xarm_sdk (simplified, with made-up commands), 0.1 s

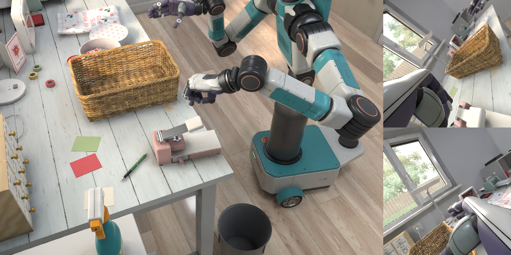R 560 -62 988, 68 70 -21, 73 -64 22, 93, tips 15 -10 122, 21 103 119, 4 105 123, -13 105 119, -28 101 98. L 529 380 944, 39 -2 -92, -73 61 -32, 0, tips 22 -45 80, 18 -50 119, 6 -37 87, -9 -32 79, -19 -32 71. Camera 666 1207 1670, -11 -70 -70, -99 17 -1
right.set_servo_cartesian([559.8, -62.0, 988.3, 133.3, -72.1, 93.9])
right.set_gripper_position(850)
right.move_thumb(14.8, -9.7, 122.0)
right.move_index(21.3, 103.4, 119.1)
right.move_middle(3.9, 105.1, 122.9)
right.move_ring(-12.6, 105.4, 119.5)
right.move_little(-28.4, 101.5, 98.4)
left.set_servo_cartesian([528.9, 380.3, 944.2, -160.8, 13.0, -125.2])
left.set_gripper_position(0)
left.move_thumb(21.7, -45.3, 79.9)
left.move_index(17.6, -50.1, 119.4)
left.move_middle(6.2, -36.8, 87.1)
left.move_ring(-9.0, -31.6, 78.5)
left.move_little(-19.1, -31.7, 70.6)

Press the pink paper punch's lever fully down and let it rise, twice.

right.set_servo_cartesian([559.9, -63.0, 988.2, 133.2, -72.1, 93.9])
left.set_servo_cartesian([529.6, 379.2, 942.7, -160.8, 13.0, -125.4])
left.move_thumb(21.2, -45.4, 79.9)
left.move_index(17.2, -49.6, 119.3)
left.move_middle(6.3, -36.7, 87.0)
left.move_ring(-9.2, -31.4, 77.6)
left.move_little(-18.8, -31.7, 70.6)
